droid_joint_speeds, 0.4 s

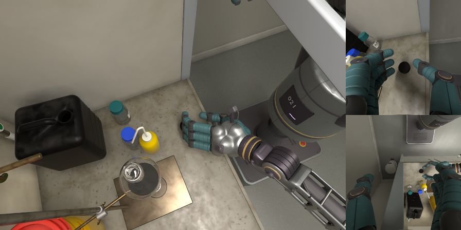R joints 14 -9 16 105 -17 85 -86, 445 -327 1421, 0 0 -100, 0 100 0, 202, tips 0 -119 232, 37 116 235, 0 116 235, -37 116 235. L joints 63 88 70 129 -114 34 71, 609 -83 993, 35 -77 -53, -92 -17 -36, 63, tips 0 47 232, 37 -44 234, 0 -44 234, -37 -44 234. Torso joints 172. Camera 796 168 1786, -13 -36 -93, -93 37 -2

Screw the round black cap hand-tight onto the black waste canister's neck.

[0.00, 0.00, 0.00, 0.00, 0.00, 0.00, 0.00, 0.00, 0.000, 0.000, 0.000, 0.000, 0.000, 0.000, 0.000, 0.000, 0.000, 0.000, 0.000, 0.000, -0.09, 0.12, -0.10, -0.16, -0.10, -0.04, -0.04, 0.69, 0.000, 0.000, 0.000, 0.000, 0.000, 0.000, 0.000, 0.000, 0.000, 0.000, 0.000, 0.000, 0.000]
